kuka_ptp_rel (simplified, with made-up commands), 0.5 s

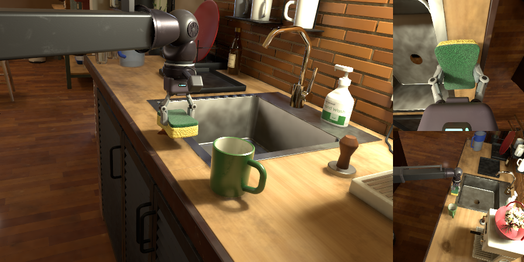R joints -68 261 273 -4 -92 112, 443 927 55, 5 -6 -100, -70 -71 1, 50. Torso joints 650. Camera 696 305 318, -29 87 -39, 94 35 8

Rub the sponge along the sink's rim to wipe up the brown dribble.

GRIP(48.6)
SET_torso({t1 -17.0})
